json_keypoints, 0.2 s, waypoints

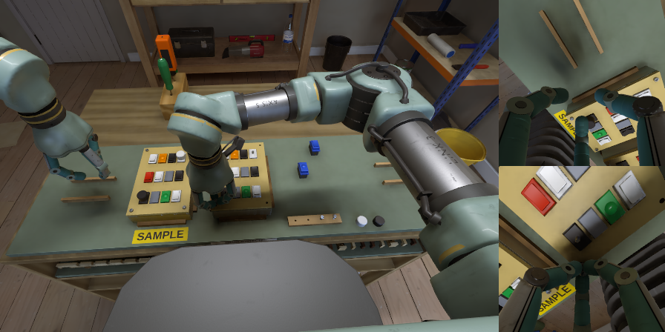R 383 56 92, -1 0 -100, -95 -30 1, 4, tips 0 -8 146, 9 6 147, -10 6 147. L 446 325 148, 0 0 -100, 100 -1 0, 37, tips 0 27 146, 23 -14 147, -23 -14 147. Base. Head -4 52. Camera 101 -3 577, 61 -4 -79, -7 -100 0
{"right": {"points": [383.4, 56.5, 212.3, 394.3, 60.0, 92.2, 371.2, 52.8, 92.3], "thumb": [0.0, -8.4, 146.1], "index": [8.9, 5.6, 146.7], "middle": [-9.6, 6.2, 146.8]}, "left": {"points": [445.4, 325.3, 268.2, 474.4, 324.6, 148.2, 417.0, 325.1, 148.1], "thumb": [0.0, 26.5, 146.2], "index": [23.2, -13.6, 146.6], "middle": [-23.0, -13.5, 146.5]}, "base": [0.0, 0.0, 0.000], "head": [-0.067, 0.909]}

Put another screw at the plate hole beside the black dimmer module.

{"right": {"points": [382.9, 57.7, 208.0, 391.8, 60.5, 87.9, 372.7, 54.6, 88.0], "thumb": [0.0, -3.7, 143.8], "index": [-1.9, 1.7, 141.5], "middle": [1.9, 1.6, 140.8]}, "left": {"points": [445.5, 325.3, 268.2, 474.3, 324.6, 148.2, 417.2, 325.0, 148.1], "thumb": [0.0, 26.3, 146.4], "index": [22.5, -13.1, 146.5], "middle": [-22.9, -13.2, 146.4]}, "base": [0.2, 0.1, 0.000]}
